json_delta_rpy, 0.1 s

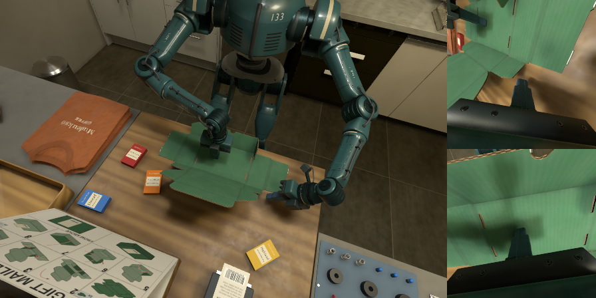R 445 -39 815, 1 1 -100, -2 100 1, 0. L 568 189 842, -4 -66 -75, 5 75 -66, 0. Base. Camera 906 71 1594, -54 -10 -84, -26 96 5

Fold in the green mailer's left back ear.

{"left": {"position": {"x": 4.6, "y": -11.0, "z": -3.4}, "rotation": {"roll": -1.2, "pitch": 0.1, "yaw": -0.1}}}
